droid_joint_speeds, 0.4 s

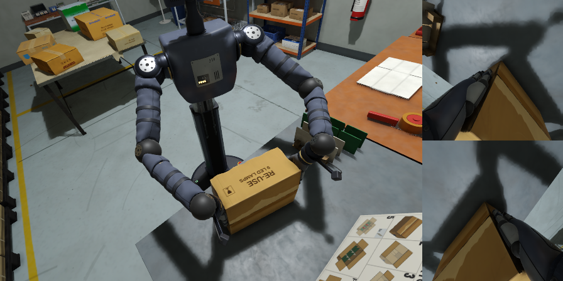R joints 56 21 -50 58 80 -99 117, 571 -98 135, -22 86 -45, -24 -50 -83, 29, tips 55 104 74, 26 143 97, 4 154 102, -17 145 97, -39 121 87. L joints 55 29 -59 72 88 -89 134, 555 85 136, -6 -89 -45, 32 -45 83, 29, tips 54 -104 74, 27 -143 97, 5 -153 102, -17 -145 97, -40 -123 85. Torso joints 800. Base. Camera 925 -214 862, -69 14 -71, 34 93 -15

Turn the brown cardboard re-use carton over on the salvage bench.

[-0.05, 0.10, 0.04, 0.26, -0.02, 0.07, 0.07, 0.69, 0.000, 0.000, 0.000, 0.000, 0.000, 0.000, 0.000, 0.000, 0.000, 0.000, 0.000, 0.000, -0.001, 0.001, 0.001, -0.01, 0.09, 0.02, 0.20, -0.07, 0.07, 0.05, 0.69, 0.005, 0.002, 0.002, 0.000, 0.000, 0.000, 0.000, 0.000, 0.000, 0.000, 0.000, 0.000, 0.000, 0.000, 0.000, 0.000, 0.000, 0.000, 0.000]
